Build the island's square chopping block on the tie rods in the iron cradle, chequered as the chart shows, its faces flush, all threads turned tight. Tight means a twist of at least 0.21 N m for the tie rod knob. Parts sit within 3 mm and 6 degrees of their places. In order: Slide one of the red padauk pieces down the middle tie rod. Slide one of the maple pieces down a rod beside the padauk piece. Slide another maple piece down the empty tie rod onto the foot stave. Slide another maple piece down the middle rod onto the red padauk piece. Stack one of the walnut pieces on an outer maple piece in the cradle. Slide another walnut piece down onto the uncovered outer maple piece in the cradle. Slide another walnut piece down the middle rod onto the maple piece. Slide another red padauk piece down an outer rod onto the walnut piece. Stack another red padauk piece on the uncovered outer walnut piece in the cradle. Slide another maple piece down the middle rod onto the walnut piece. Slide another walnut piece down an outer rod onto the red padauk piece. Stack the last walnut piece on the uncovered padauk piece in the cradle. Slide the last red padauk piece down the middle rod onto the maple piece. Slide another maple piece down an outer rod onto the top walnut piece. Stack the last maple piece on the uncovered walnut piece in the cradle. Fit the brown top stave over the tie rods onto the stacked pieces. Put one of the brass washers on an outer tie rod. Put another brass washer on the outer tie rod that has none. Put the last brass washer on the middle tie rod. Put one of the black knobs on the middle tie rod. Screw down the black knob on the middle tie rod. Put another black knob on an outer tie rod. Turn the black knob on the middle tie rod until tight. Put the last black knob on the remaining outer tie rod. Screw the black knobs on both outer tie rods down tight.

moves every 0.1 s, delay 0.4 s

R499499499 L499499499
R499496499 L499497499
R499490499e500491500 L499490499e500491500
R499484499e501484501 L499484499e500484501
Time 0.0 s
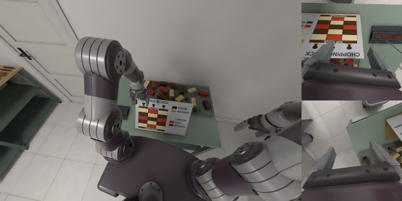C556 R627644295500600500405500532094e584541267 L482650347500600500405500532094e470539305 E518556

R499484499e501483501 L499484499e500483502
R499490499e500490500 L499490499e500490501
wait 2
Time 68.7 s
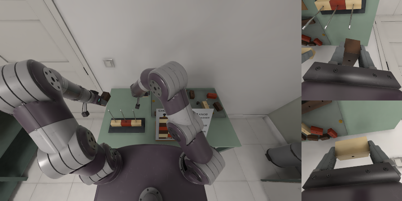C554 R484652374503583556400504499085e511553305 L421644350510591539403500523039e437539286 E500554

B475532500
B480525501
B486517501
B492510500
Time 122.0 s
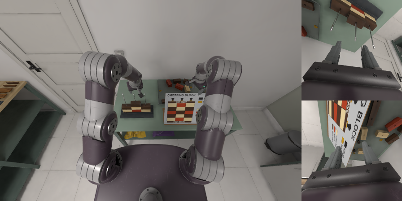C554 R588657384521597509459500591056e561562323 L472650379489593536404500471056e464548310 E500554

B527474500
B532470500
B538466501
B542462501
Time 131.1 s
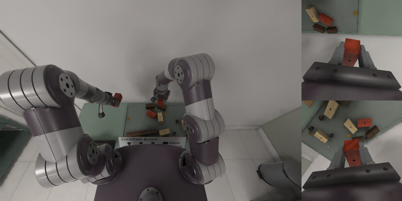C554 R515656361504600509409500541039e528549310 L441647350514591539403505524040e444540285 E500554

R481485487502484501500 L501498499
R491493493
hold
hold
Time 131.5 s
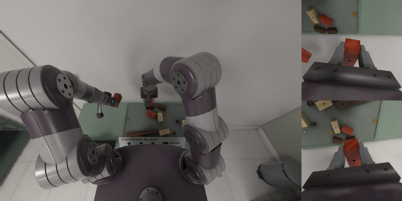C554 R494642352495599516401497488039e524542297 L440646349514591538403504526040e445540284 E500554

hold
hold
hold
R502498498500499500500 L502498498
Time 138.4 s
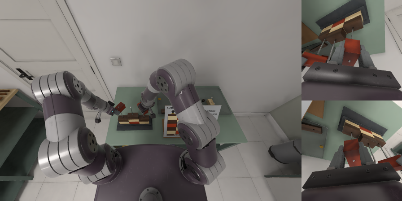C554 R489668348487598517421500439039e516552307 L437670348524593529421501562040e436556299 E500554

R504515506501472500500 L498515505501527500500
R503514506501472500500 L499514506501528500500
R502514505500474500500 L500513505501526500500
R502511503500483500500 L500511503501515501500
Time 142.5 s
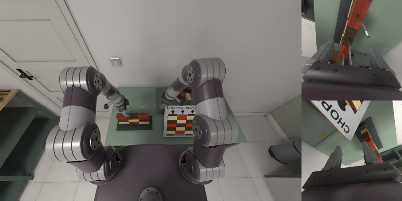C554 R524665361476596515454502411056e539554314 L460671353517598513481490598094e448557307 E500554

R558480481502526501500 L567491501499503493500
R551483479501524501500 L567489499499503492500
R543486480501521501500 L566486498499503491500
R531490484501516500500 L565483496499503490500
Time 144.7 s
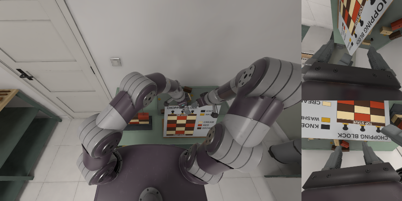C554 R575648348489593536405500470056e561540290 L559650344553585504492500600094e489560302 E500554

hold
B502497500
B506490500
R500500499 B512482500
B517474500
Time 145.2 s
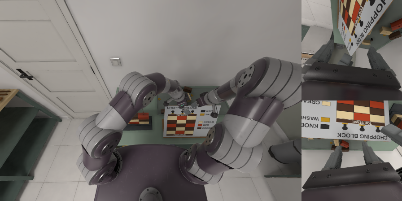C554 R574648348489593536405500470056e560540290 L559650345553585504492500600094e489560302 E500554

B521467501
B524461501
B528456500
B531451500
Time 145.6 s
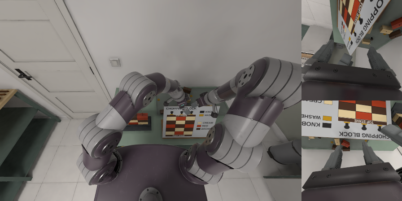C554 R575647348489593536405500470056e562540291 L559650345553584504492500600094e491560304 E500554

B534448501
B536445501
L500500500 B537442501
B536442501
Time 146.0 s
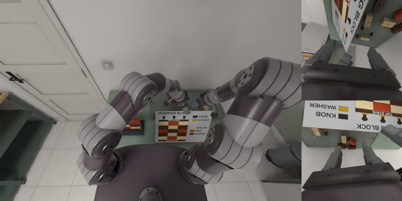C554 R574648348489593536404500470056e561540290 L559650345553585504492500600094e489560302 E500554

B536443501
B536444500
B534447500
B532450501
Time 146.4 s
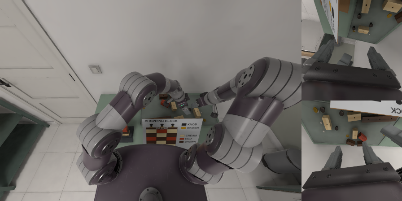C554 R574648348489593536404500470056e561540290 L559650345553585504492500600094e489560302 E500554

B529455501
B525461500
B521467500
B517474501
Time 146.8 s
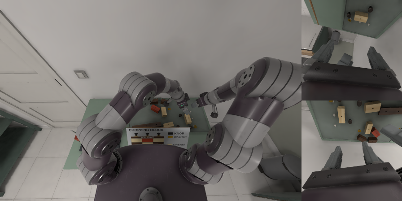C554 R574648348489593536405500470056e560540289 L558651344553585504492500600094e488560302 E500554

B512482501
B507489500
hold
R498498498
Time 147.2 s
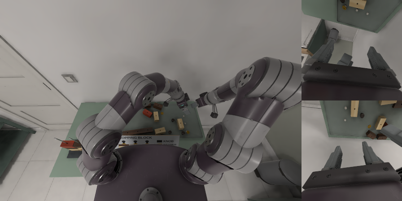C554 R573648347488593536405500470056e559540288 L558651344553585504492500600094e487560301 E500554

hold
hold
hold
hold
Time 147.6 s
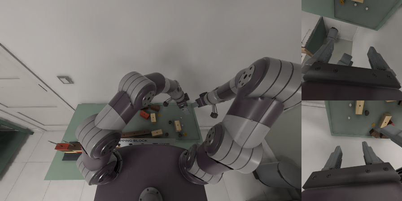C554 R573648347489593536405500470056e559540288 L558651344553585504492500600094e487560301 E500554

hold
hold
hold
hold
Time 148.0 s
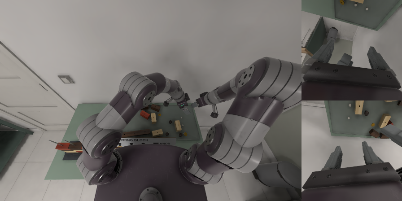C554 R574648348489593536405500470056e561540290 L559650345553585504492500600094e489560303 E500554

hold
hold
hold
L499502499
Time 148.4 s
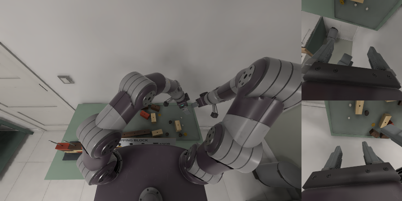C554 R574648348489593536405500470056e560540289 L558650344553585504492500600094e489560302 E500554

L497516502499499499500
L496532505497498498500
L497548506497498497500
L498558505498498497500
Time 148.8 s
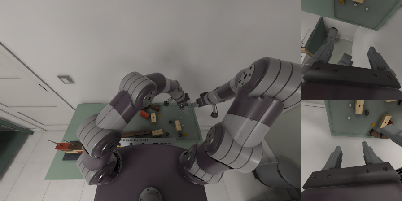C554 R574648348489593536405500470056e560540289 L559651344553585504492500600094e489560302 E500554

L498562501
L498562497501500499500
R499499498 L498562492503501501500
L498560490503502502500
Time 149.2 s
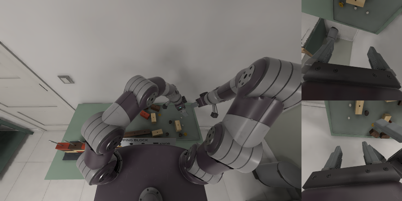C554 R574648348489593536404500470056e560540290 L558661346554584502491503600094e491569308 E500554

Re501501502 L498554490503502502500e505547497
L497547491
L497535493502501501500
L498522495
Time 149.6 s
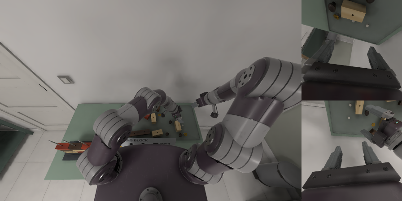C554 R574648348489593536404500470056e560540289 L558692346555583502491504600094e496590312 E500554

L498510498
hold
L499499499
hold
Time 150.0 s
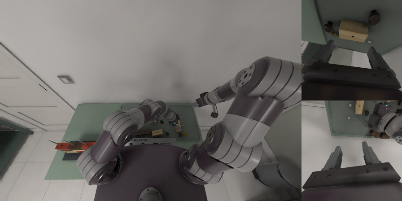C554 R574648348489593536404500470056e560540289 L557712342553585503494501600094e497607311 E500554

hold
hold
L499507499500499500500
L499515500
L499521500
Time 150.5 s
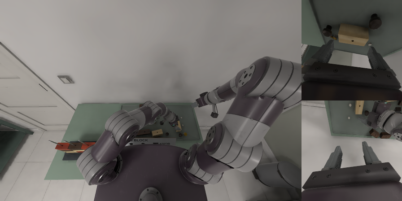C554 R574648348489593536405500470056e560540290 L557715342553585503494500600094e498610311 E500554

L499524500
L499519500501499499500
L499511499
hold
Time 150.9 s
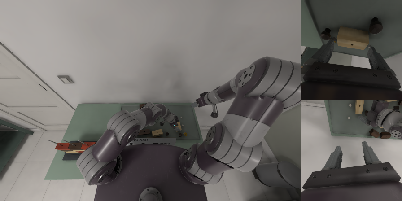C554 R574648348489593536405500470056e560540290 L558720343553585503493500600094e498613312 E500554

L499500499500500500500
L499499499
L499499499500500500460
L499499499500500500460
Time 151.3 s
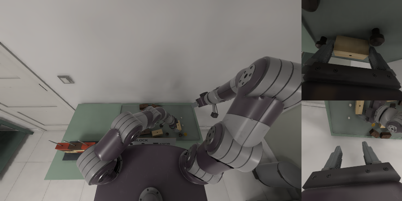C554 R574648348489593536405500470056e560540289 L557727342553585504492500600094e498621311 E500554

L499499499500500500460
L499499499500500500490
L499499499500500500490
L499499499500500500490
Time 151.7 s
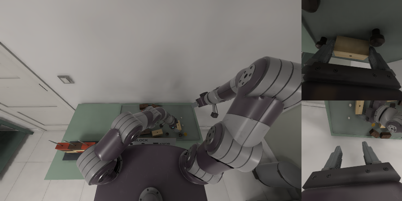C554 R574648348489593536405500470056e560540290 L557727343553585504492500600085e498622311 E500554

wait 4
L499480499
L498461500
L492452504500499500500
L484450509500497500500
L473449516500495499500
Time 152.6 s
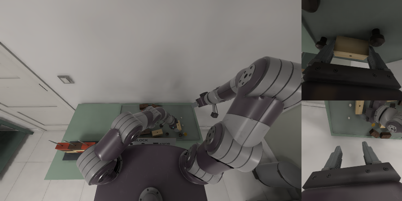C554 R574648348489593536405500470056e560540290 L557727342553585504492500600085e498621311 E500554

L464451521500494499500e474458503
L457453523500492499500
L452457521499491500500
L447461518499491499500
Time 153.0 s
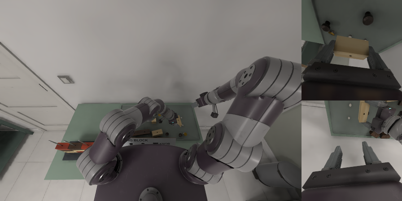C554 R574648348488593536405500470056e560540290 L553706346553584507489499599085e495603312 E500554

L445465515499491499500
L442468512498491499500
L439471509498491499500
L437474505498490498500
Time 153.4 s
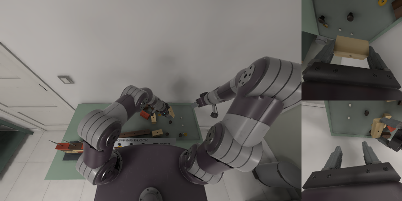C554 R574648348489593536405500470056e561540290 L534686356554583513477500597085e482585312 E500554

L436477503497489498500e463481489
L435480499497489498500
L434482496497489497500
L434484493497488497500
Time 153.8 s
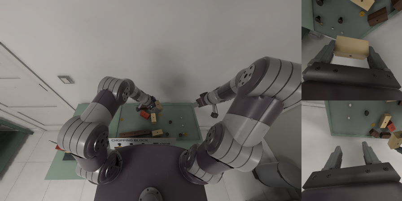C554 R575648348489593536405500470056e561540290 L508673361553582519463502593085e467571311 E500554

L435487490497488497500
L435488486497488497500
L435489484497487497500
L436491480497487498500
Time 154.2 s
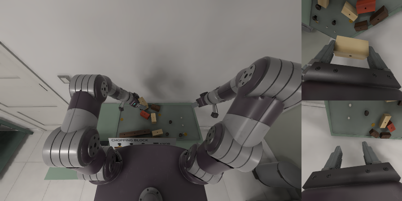C554 R575648348489593536405500470056e561540290 L484665362554581524451508587085e451563306 E500554

L437492477497486498500e473495482
L438492474497486498500e475496480
L440493471497486498500e476496479
L442493468498486499500e478496477
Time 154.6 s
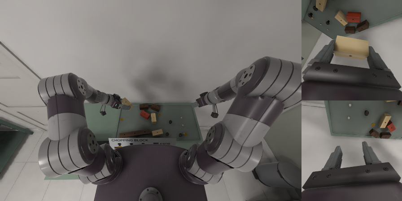C554 R575648348489593536405500470056e561540290 L452659356553579531434515574085e437558300 E500554

L443493465499485500500e481496475
L445493461499484501500e484496474
L446493458499484502500
L449493456499485503500
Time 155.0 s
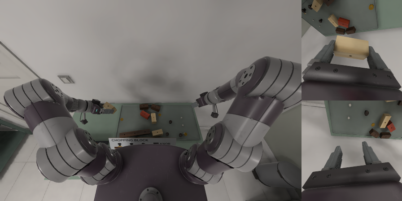C554 R575648348489593536405500470056e561540290 L425656345548578539421520558085e426556291 E500554

L451493453499484504500
L453492451499483506500
L456492449499483507500
L462496452499485507500
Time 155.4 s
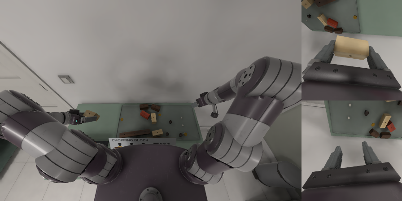C554 R575648348489593536405500470056e561540290 L401653328537579549409519538085e418554280 E500554

L469500457499487507500
L478504469499490506500
L486506480499494504500
L493504490499497502500
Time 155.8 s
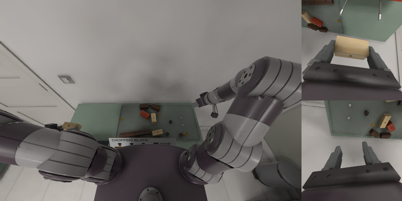C554 R575648348489593536405500470056e561540290 L380650307517581556402511514085e416552268 E500554

hold
hold
hold
hold
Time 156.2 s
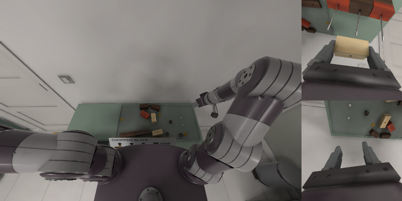C554 R575648348489593536405500470056e561540290 L372652296505582557400504502085e415552262 E500554

hold
L502499500
hold
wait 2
L498507498500498500500
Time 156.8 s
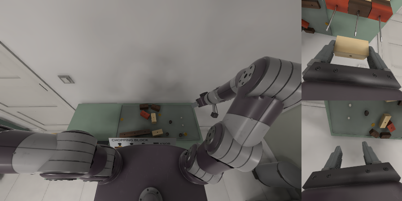C554 R575648348489593536405500470056e561540290 L371652295504582556400504501085e415553261 E500554

L495513497500497500500
L496510497
L498505499
L501504500
